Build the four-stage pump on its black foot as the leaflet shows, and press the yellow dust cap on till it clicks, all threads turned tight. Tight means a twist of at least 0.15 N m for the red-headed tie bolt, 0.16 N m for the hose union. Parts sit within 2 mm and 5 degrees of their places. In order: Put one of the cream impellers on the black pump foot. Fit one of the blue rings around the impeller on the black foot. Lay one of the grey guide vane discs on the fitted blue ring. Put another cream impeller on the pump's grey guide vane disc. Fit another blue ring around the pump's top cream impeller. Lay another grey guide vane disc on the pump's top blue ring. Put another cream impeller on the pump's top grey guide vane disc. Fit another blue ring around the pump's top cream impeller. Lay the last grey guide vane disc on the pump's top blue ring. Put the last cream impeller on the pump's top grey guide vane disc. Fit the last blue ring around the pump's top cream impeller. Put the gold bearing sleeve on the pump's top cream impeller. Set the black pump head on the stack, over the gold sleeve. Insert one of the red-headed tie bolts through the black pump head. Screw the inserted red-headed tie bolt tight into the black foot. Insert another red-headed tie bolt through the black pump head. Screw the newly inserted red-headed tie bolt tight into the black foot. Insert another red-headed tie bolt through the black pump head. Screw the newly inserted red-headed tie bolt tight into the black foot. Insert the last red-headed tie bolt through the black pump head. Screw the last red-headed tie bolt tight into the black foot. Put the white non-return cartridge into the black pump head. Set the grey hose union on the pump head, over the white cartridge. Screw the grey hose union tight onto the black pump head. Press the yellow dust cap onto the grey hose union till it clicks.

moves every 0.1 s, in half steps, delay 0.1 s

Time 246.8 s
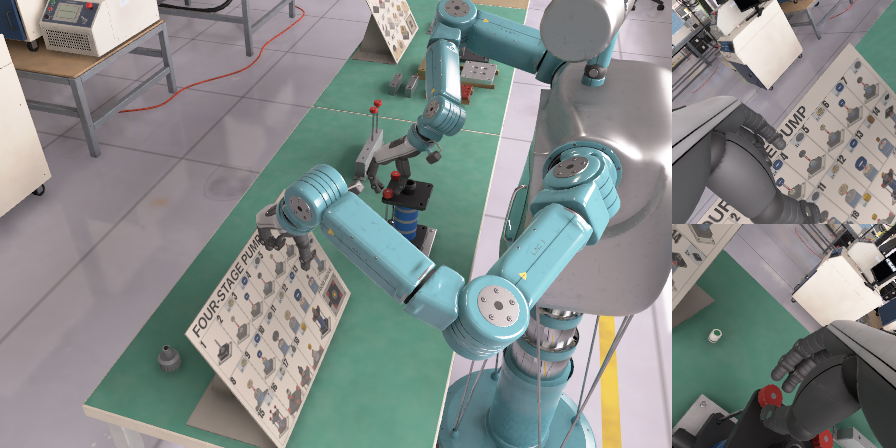C538 R531696535501600501401500511025t514527623i523568625m505567624e572621602 L479668445509599511579500439044t515494624i515413625m506456574e550646388

R500500500498390499500i500501500m501502501
R497498501497412501500e532478530
R497498501497436501500i501501500e516462504
R500498500498450499500
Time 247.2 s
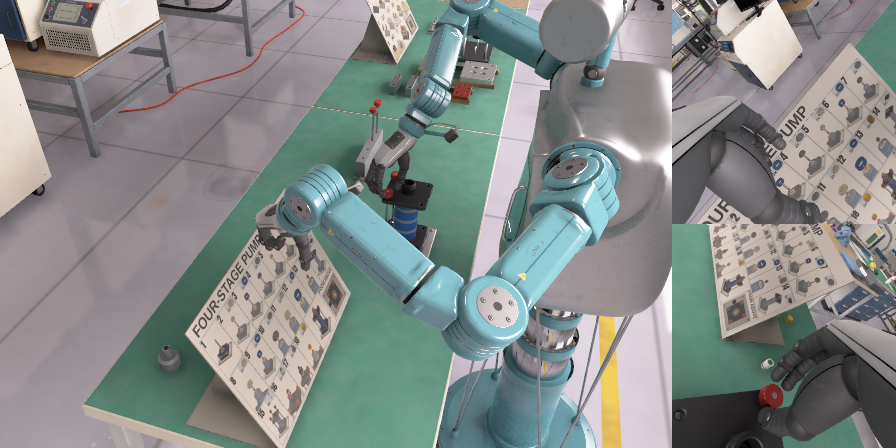C538 R531696535500600501418501442029t515525624i523568625m506569625e579615608 L479668445509599511579500439044t515494624i515413625m506456574e550646388

R497500501498454499500
R495500502500454500500e501502503
R496500500500450500500e501558528
R500500500500446500500e503592538
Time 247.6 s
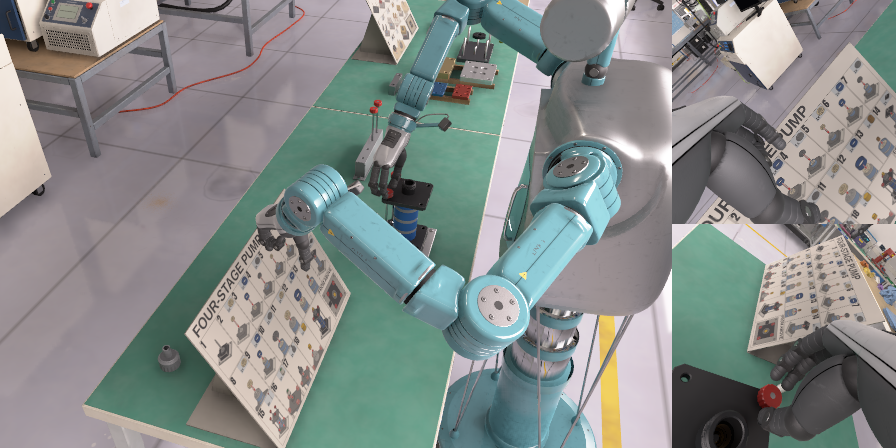C538 R530696535500600501443501418029t515524624i524569625m506569625e579616609 L479668445509599511579500439044t515494624i515413625m506456574e550646389

R502500501500442500500i500501500e497602523
R500500500500440500500e494594508
R500502500500424500500e480592483
R498502499500400500500
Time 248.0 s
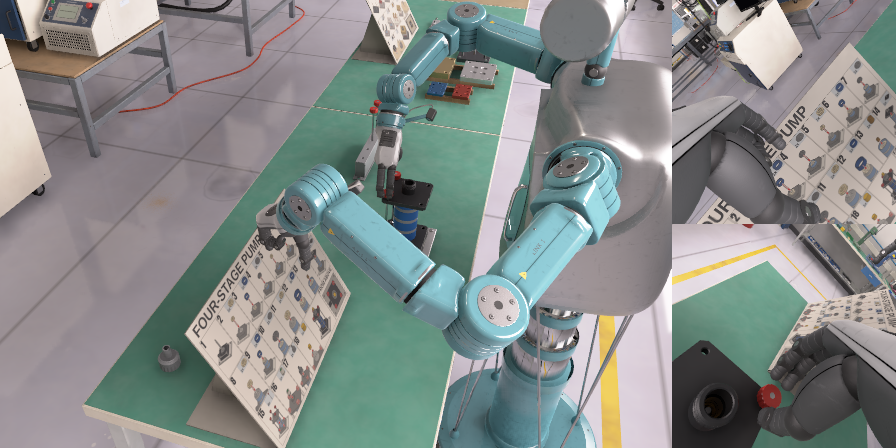C538 R530695535500600501484501401029t515524624i524569625m506569625e577637611 L480668445509599511579500439044t515494624i515413625m506456574e550647389

R498502499500386500500
R499500497500382500500
R499502497502380501500e442498394
R499506497502380501500e447484385
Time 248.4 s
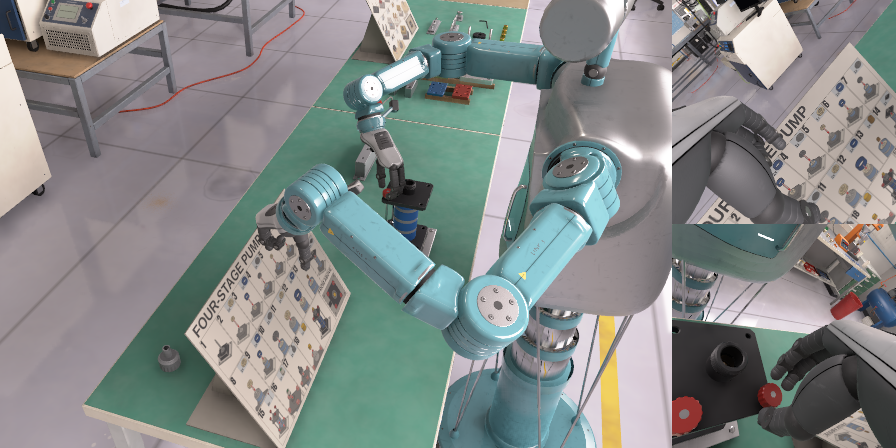C538 R530696535500600499562499422029t515524624i524570625m506569625e565643592 L479668445509599511579500439044t515494624i515413625m506456574e550647389

R496510498502382501500
R496512498504384502500
R496510498504416502500
R497504501504462502500
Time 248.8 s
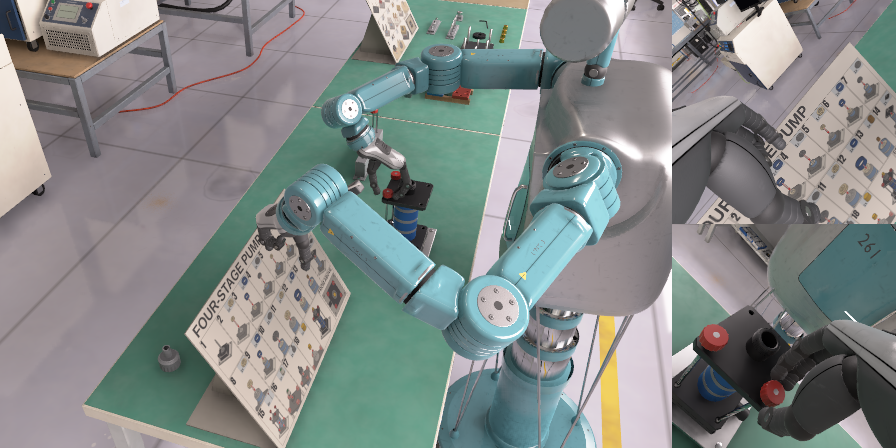C538 R530698534501600498600499495029t515524624i524570625m506569625e559642573 L479668445509599511579500439044t515494624i515413625m506456574e550647389

hold
hold
Rt501501500m500499500
Rt501505500i500496500m500495500
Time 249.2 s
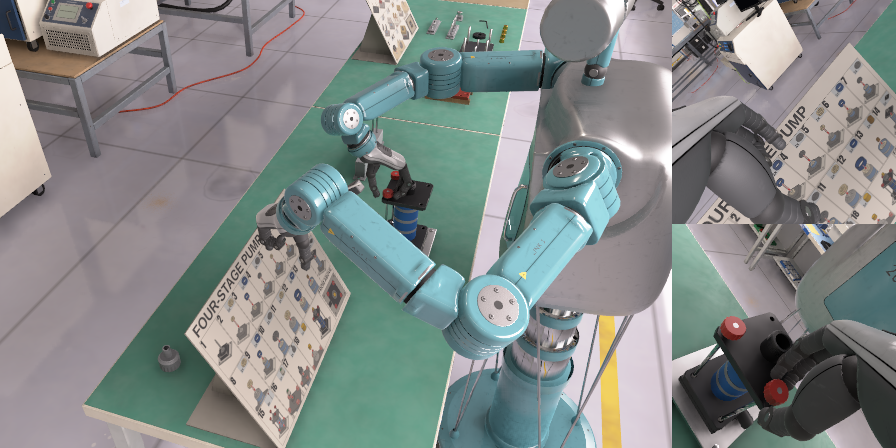C538 R530698535501600499600499503029t515525624i524570625m506569625e559642572 L480668445509599511579500439044t515494624i515413625m506456574e550647389

R502500501
Rt500505500m500495500
R502500501t500504500i500496500m500499500
Rt500504500i500496500
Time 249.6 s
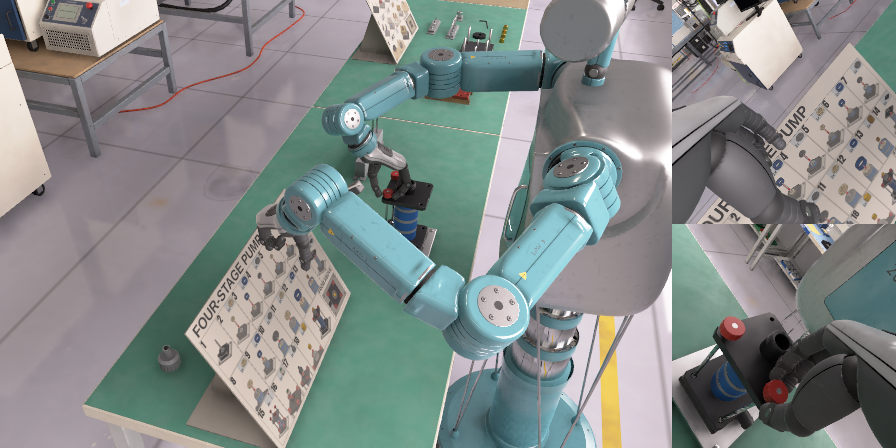C538 R530698535500600500600500503020t515530624i524566625m506564626e559642572 L480668445509599511579500439044t515494624i515413625m506456574e550647389

R500500500500502500500t500499500i500498501m500501500
R500500500500510500500t500506498i499498499m500495498
R500502500500548500500t501512496i498495498m500492497
R500502500500590500500t501510497i499496498m500494498e516508569
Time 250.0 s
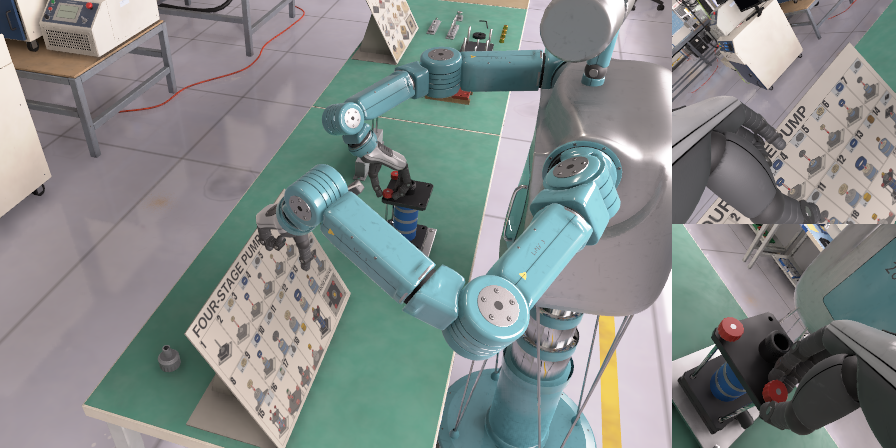C538 R530698535500600500600500496018t515531624i524565626m506564625e560643575 L480668445509599511579500439044t515494624i515413625m506456574e550647389

R499500502500612500500t501511497i499495498m500495498
R499500502500618500500t501512496i499494498m500494498
R501500503500618500500t501514496e551504610
R501500503499618502500t501516495i499493498m499493497
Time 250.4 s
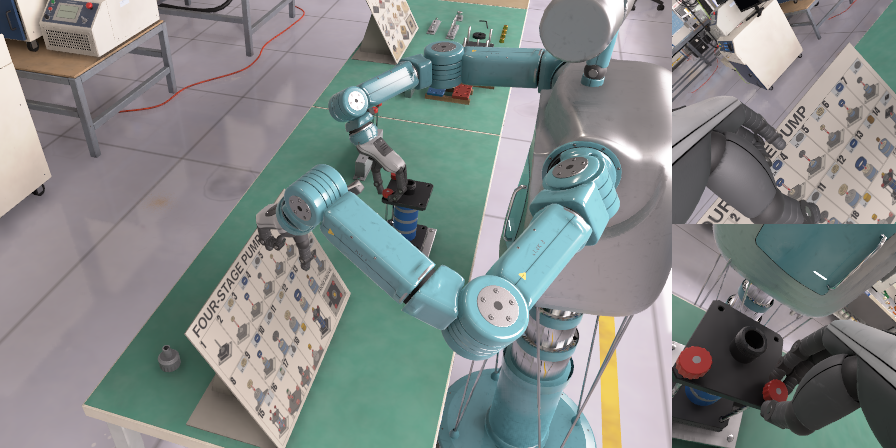C538 R530698535500600501565501424017t515532624i524565625m507563625e568644597 L480668445509599511579500439044t515494624i515413625m506456574e550647389

R502500501499618502500t501517495i499492498m499492497e560484592
R500500500497616501500e555462576
R500500500497600501500
R500500500498582499500e526450529
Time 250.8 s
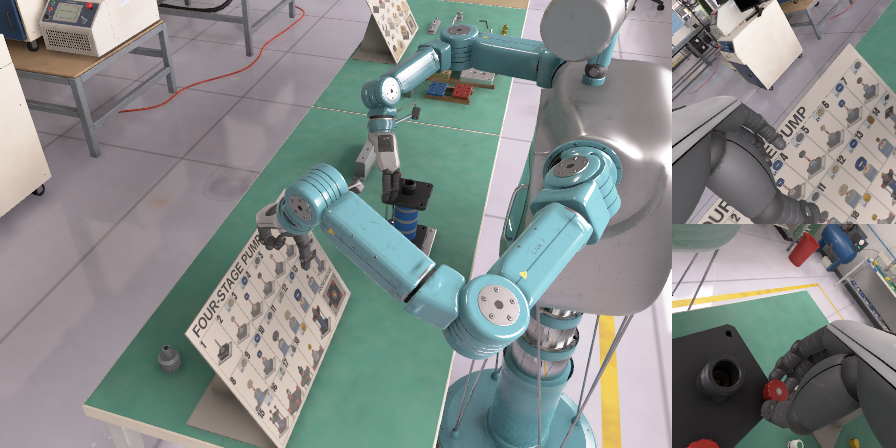C538 R530698536500600501485501401016t515532624i524564625m506563625e579637613 L480668445509599511579500439044t515494624i515413625m506456574e550647389

R501500498498572499500
R501500498498572499500e513498514
R501500498498572499500e509536509
R501500498500574500500
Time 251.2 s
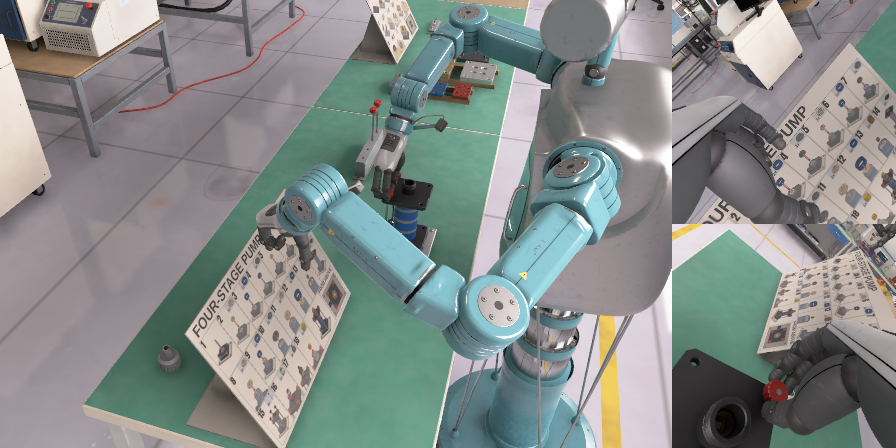C538 R531698536501600501436501423016t514532624i524564625m506563625e581635615 L480668445509599511579500439044t515494624i515413625m506456574e550647389

R501500498500582500500t504517494
R499500497500596500500
R499500497500608500500
R499500497502616501500e441528422
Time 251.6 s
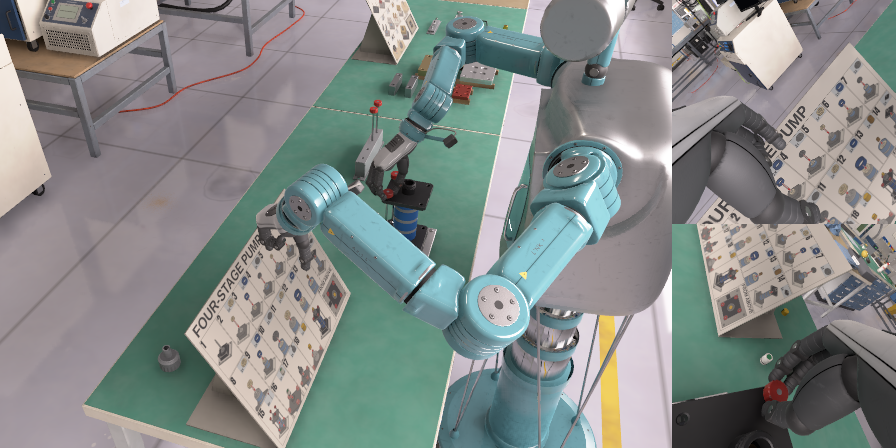C538 R531698536501600500403501478016t515532624i524564625m506562625e576641609 L480668446509599511579500439044t515494624i515413625m506456574e550646389

R499500497502618501500e438522407
R499500497502620501500e440490399
R499500497503620499500e445452388
R499500497503620499500e457428388
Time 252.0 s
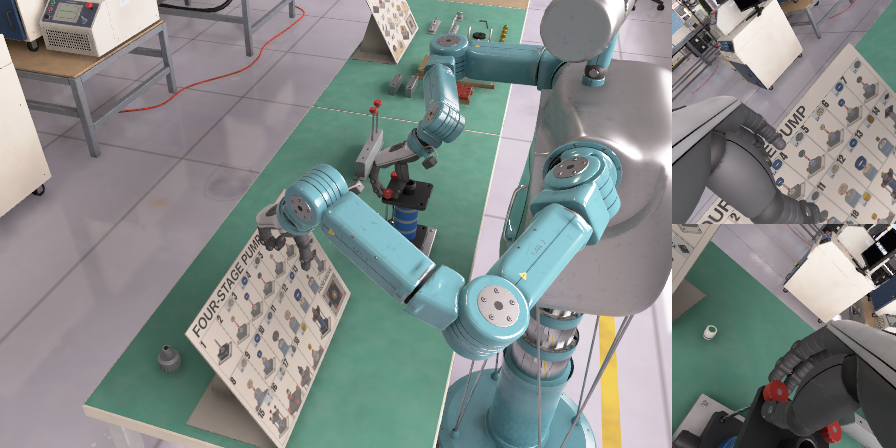C538 R531698535500600499420501560016t515532624i524564625m506562625e564639589 L480668446509599511579500439044t515494624i515413625m506456574e550647389

R499500497503602499500e473438409
R498498499503556499500
R498498499501518498500
hold
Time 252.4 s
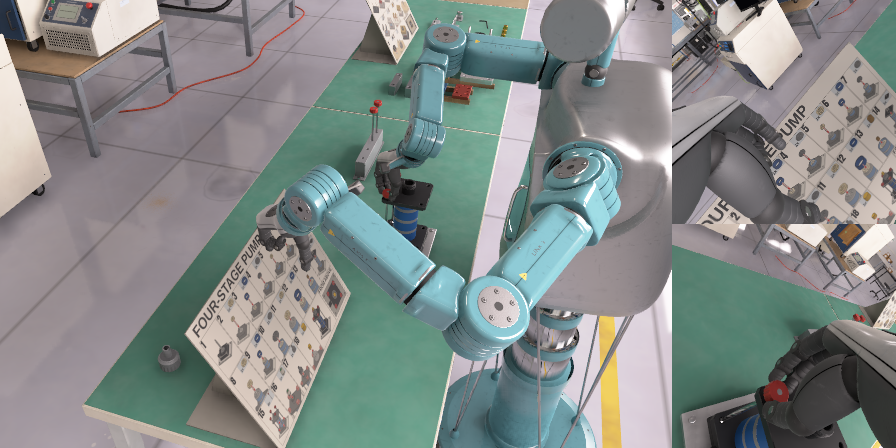C538 R531698535500600500465500594016t513532624i524563625m506563625e560631577 L480668445509599511579500439044t515494624i515413625m506456574e550647389

hold
Rt503510497i499496499m500495498
Rt501502500i500499500m500499500
Rt500499500i500501500m500501500
R500496500500496500500t500499500i500502500m500501500e501488498
R500492500500464500500t500499500i500502500m500502500
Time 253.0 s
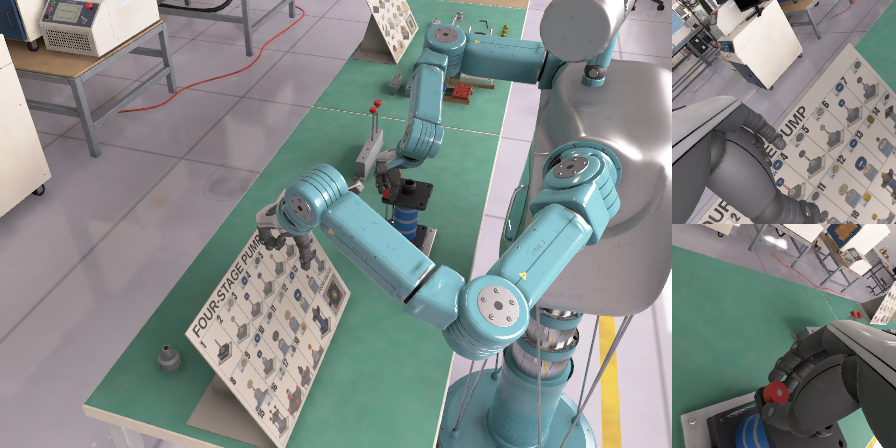C538 R531698535500600500465500594019t513530624i525564625m506564625e560630577 L480668445509599511579500439044t515494624i515413625m506456574e550647389

R500490500501430498500t500498500i500503500m500502500
R501492503501414498500t501496500m500504500
R501494503500412500500e526470563
R502500501500412500500t500499500m500502500
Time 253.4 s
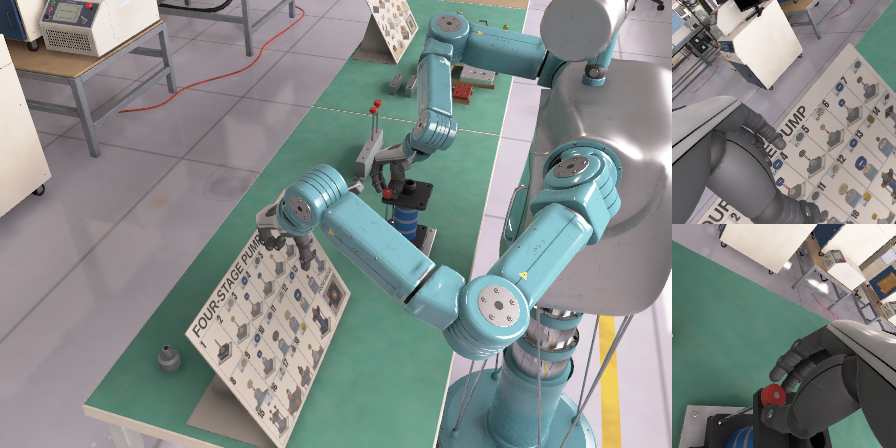C538 R530696535500600500424500565025t513527624i524567625m506568625e564624588 L480668445509599511579500439044t515494624i515413625m506456574e550646389

R502504501500412500500t501499500i500501500
R499510502498410499500t501499500e541492573
R499512502498416499500
R499510502500448500500t501499500i499501500
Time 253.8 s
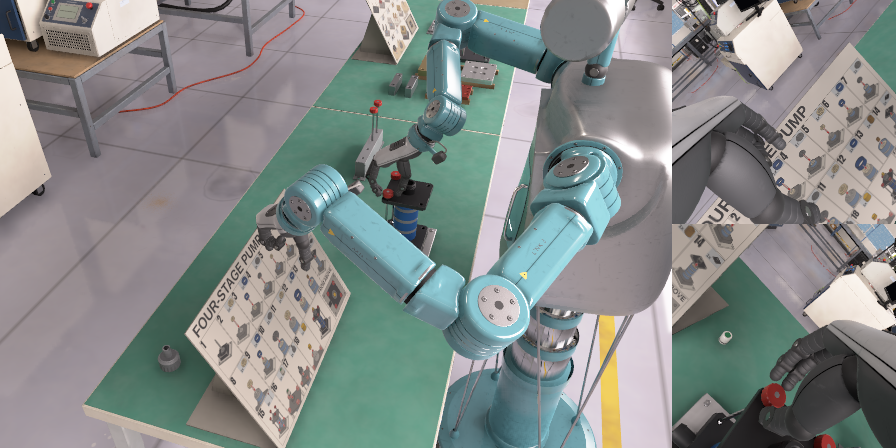C538 R531698535500600500400500504028t514525624i524568625m506569625e572622602 L479668445509599511579500439044t515494624i515413625m506456574e550646388

hold
hold
R500500500
Rt500502500i500498500m500497500
